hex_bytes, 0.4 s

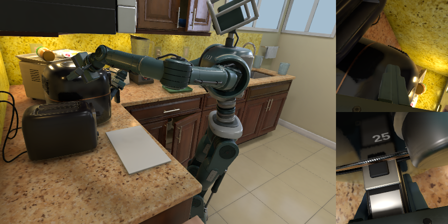R -317 448 1118, -43 82 -37, -64 0 77, 36. L -385 252 817, -80 54 28, -49 -84 22, 0. Base. Camera 549, 3 42 91, 100 -8 0

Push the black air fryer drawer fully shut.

800800800800800800C3A90293ABFB5958527E0FFF800800800
